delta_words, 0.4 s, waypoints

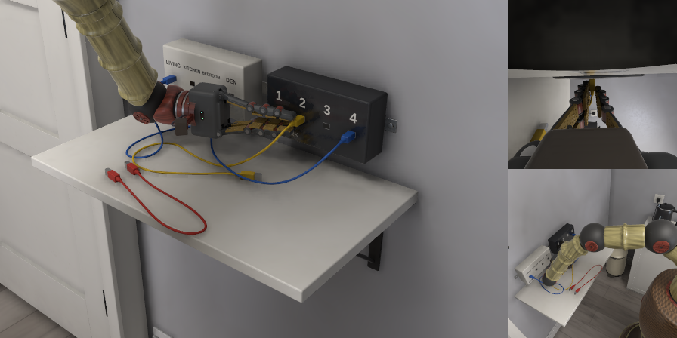R 53 483 1053, 92 -3 -39, -2 -100 3, 11. Camera 582, 0 48 88, 100 0 0

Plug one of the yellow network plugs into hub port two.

R left 2 down 1 near 3 tipaway 0 open 12
